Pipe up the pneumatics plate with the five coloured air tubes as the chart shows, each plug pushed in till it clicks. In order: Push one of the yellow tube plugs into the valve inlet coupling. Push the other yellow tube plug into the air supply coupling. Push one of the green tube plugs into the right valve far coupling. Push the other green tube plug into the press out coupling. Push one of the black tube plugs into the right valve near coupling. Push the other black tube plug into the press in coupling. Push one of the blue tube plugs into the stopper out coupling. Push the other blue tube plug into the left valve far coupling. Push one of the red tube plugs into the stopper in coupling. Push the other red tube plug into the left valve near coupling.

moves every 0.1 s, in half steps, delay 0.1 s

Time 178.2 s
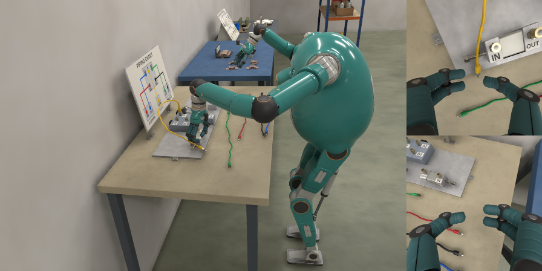C529 R539648722443582493486499599028t500477630i512522631m488522631e629644746 L482674556492600506557500582028t500523630i512478631m488478630e542620503

L505524505504480507500t500493497i500507497m500506498
L506536509507472511500t500497499i500503499m500502500
L507544511507468513500t500492496i500507497m500507497
L504540507506478509500t500502502i500498502m500499502
L499528504503490503500m500499501
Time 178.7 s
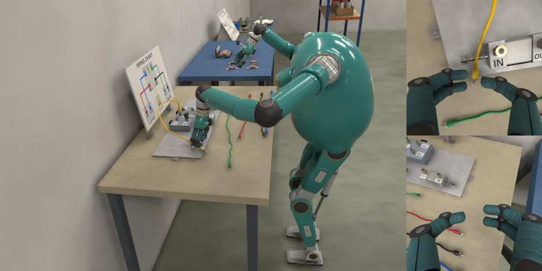C529 R539648722443582493486500599028t500477630i512522631m488522631e629644746 L483681558483598507539501592019t500518627i512482629m488481629e545624501

L497522503500496502500i500496502m500497502
L496518501
L498512500
hold
hold
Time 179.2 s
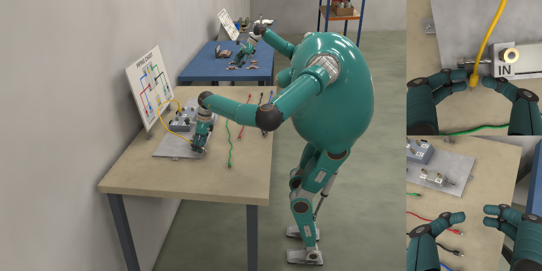C529 R539648722443582493486500599028t500477630i512522631m488522631e629644746 L482687559481598507535500594024t500521630i512480631m488480631e545627501

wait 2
L498502500
Lt500494500i500504500m500504500
Lt500493500i500505500m500505500
Li500505500m500505500
Li500505500m500505500
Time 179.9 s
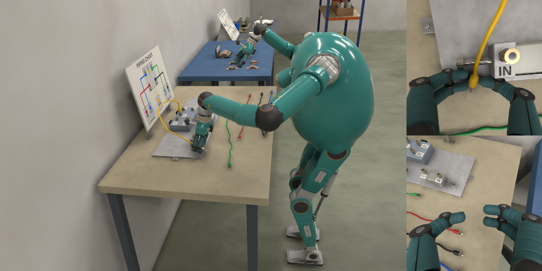C529 R539648722443582493486500599028t500477630i512522631m488522631e629644746 L482687559481598507535500594015t500516630i512483631m488484631e545627501

Lt500498500i500505500m500505500
Lt500503500i500505500m500500499
Li500505500m500499499
Li500505500
Li500505499m500499500
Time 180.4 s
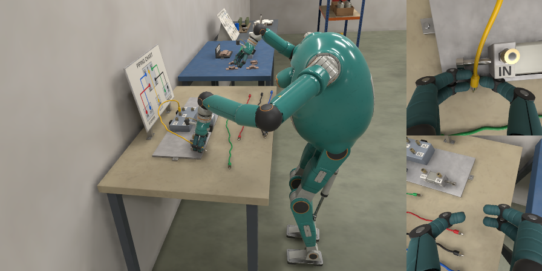C529 R539648722443582493486500599028t500477630i512522631m488522631e629644746 L482687559481598507535500594013t500517630i512489631m488486630e545627501

Lt500498499i500501499
Lt500489494i500506496m500507497
Lt500481488i500512492m500513493
Lt500478485i500517489m500517490
Lt500480486i500518489m500516491
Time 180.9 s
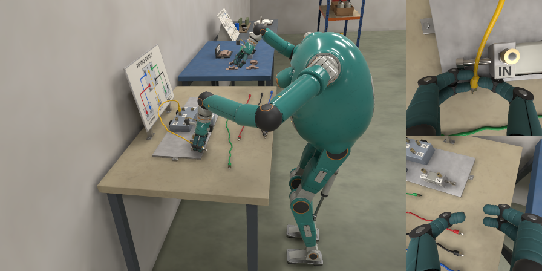C529 R539648722443582493486500599028t500477630i512522631m488522631e629644746 L482687559481598507535500594007t500513628i512491630m488488629e545627501

hold
Li500519488m500517490
Lt500480486
hold
L502498500
L506492499
L512480497500498502500
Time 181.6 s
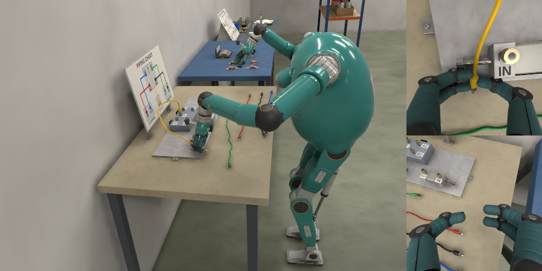C529 R539648722443582493486500599028t500477630i512522631m488522631e629644746 L482687559481598507535500594006t500512628i512491631m488488630e545627501

L518466496501496504500
L524444497504494509500e518464471
L529424502505492515500e524454468
L529410510506490519500e523454472
L525398521507488523500e516456482
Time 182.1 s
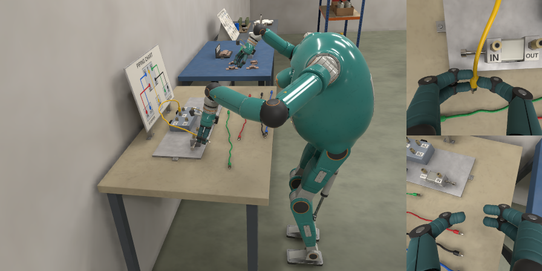C529 R539648722443582493486500599028t500477630i512522631m488522631e629644746 L487675558473596508531500595006t500512628i512491631m488488630e549620495

L522396536506488527500e501464496
L516394546507488529500e488470509
L514398552506486527500e472478523
L511394557507488531500
L512404561507492531500
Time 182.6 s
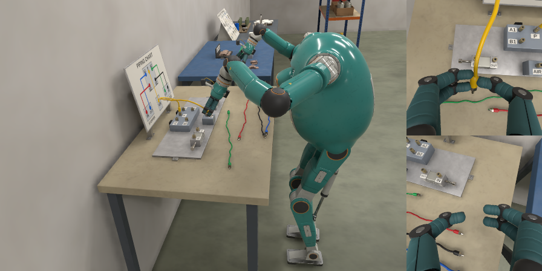C529 R539648722443582493486500599028t500477630i512522631m488522631e629644746 L492645569449585509519501598006t500512628i512491631m488488630e549610495

L510416563507496531500
L508436570510502535500
L505454579512512536500
L501476586513522538500
L500494592513528540500e478562540
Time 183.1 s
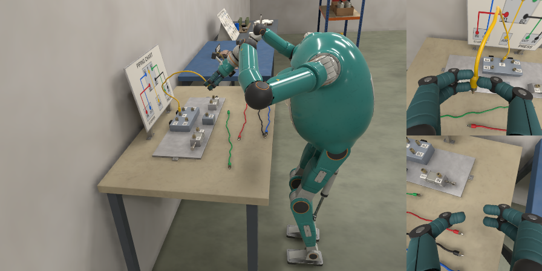C529 R539648722443582493486500599028t500477630i512522631m488522631e629644746 L494624588425564515519499598006t500512628i512491631m488488630e537609508

L500508592513530538500e485600542
L497518589514530536500e501626541
L495538579513528532500e524640534
L493556567514526528500e546640522
L490580556513522522500e567638514
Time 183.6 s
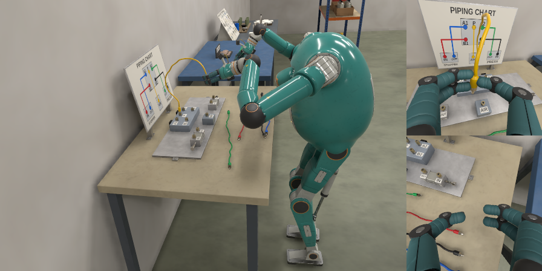C529 R539648722443582493486500599028t500477630i512522631m488522631e629644746 L493627613416533543545498589006t500512628i512491631m488488630e536636519

L489598543512518516500e575614504
L491602533508516510500
L492602526506512507500
L494582518505508503500
L496564511504504501500e531530503
